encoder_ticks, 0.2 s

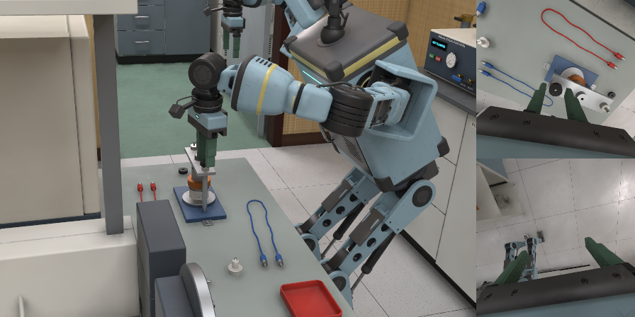R joints 60 115 -6 127 123 -96 31, 305 -421 215, 0 0 -100, 0 -100 0, 110. L joints 136 45 -93 79 -81 100 -135, 586 322 157, 0 0 -100, 19 -98 0, 36. Torso joints 359. Base. Camera 901 1500 716, -29 -86 -42, -95 30 4
2730,3356,1980,3492,3445,957,2399,110,3595,2563,990,2947,1128,3183,512,36,359,0,0,2048

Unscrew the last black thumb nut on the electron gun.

2730,3356,1980,3492,3445,957,2399,110,3589,2564,988,2952,1125,3176,545,36,359,0,0,2048
